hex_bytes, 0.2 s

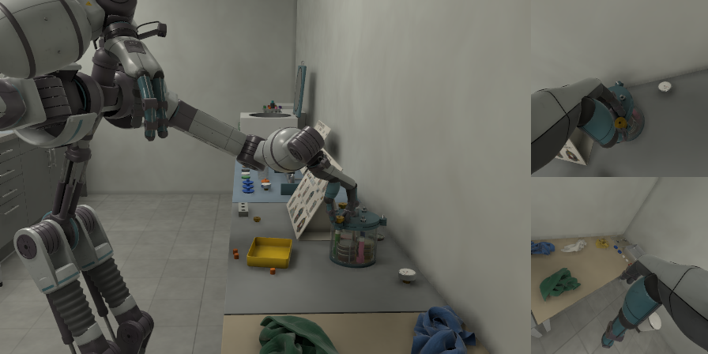R -230 119 902, 0 100 1, 51 1 -86, 119, tips 21 -14 152, 30 130 154, 6 130 155. L 231 449 1346, 0 100 -3, -88 -1 -48, 26, tips 22 -35 153, 33 -82 154, 9 -81 154. Base. Camera 1417, 0 24 97, 100 -1 0

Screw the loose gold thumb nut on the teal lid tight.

8008008008008008000008008008008008008008008008008138087FC80480A5FACF68027D580080280A800800808800800800800
